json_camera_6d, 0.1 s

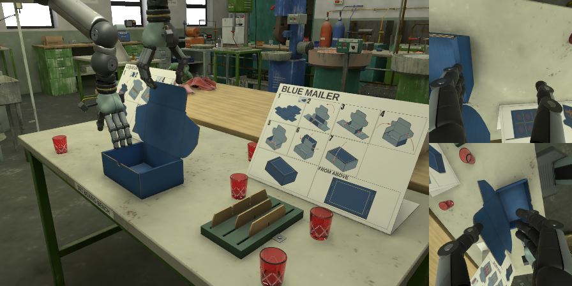R -134 -168 904, 4 93 36, -89 19 -41, 59, tips 0 -41 145, 23 36 147, 0 35 147, -23 35 147. L -337 -28 1103, -5 89 45, -69 -36 63, 126, tips 0 75 145, 23 -74 147, 0 -73 147, -23 -75 147. Base. Camera 1220, -1 -94 -33
{"right": {"position": [-0.134, -0.168, 0.904], "rotation": [0.448, 0.303, -0.841, -0.893, 0.191, -0.407], "gripper": 0.059, "thumb": [0.000, -0.041, 0.145], "index": [0.023, 0.036, 0.147], "middle": [0.000, 0.035, 0.147], "ring": [-0.023, 0.035, 0.147]}, "left": {"position": [-0.337, -0.028, 1.103], "rotation": [-0.726, 0.276, -0.630, -0.686, -0.362, 0.631], "gripper": 0.126, "thumb": [0.000, 0.075, 0.145], "index": [0.023, -0.074, 0.147], "middle": [0.000, -0.073, 0.147], "ring": [-0.023, -0.075, 0.147]}, "base": [0.000, 0.000, 0.000]}

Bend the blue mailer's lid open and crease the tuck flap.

{"right": {"position": [-0.128, -0.197, 0.953], "rotation": [0.603, 0.271, -0.750, -0.795, 0.277, -0.539], "gripper": 0.057, "thumb": [0.000, -0.039, 0.145], "index": [0.023, 0.035, 0.147], "middle": [0.000, 0.035, 0.147], "ring": [-0.023, 0.035, 0.147]}, "left": {"position": [-0.339, -0.017, 1.109], "rotation": [-0.721, 0.285, -0.632, -0.687, -0.418, 0.595], "gripper": 0.126, "thumb": [0.000, 0.075, 0.145], "index": [0.023, -0.072, 0.148], "middle": [0.000, -0.074, 0.146], "ring": [-0.023, -0.075, 0.147]}, "base": [0.000, 0.000, 0.000]}
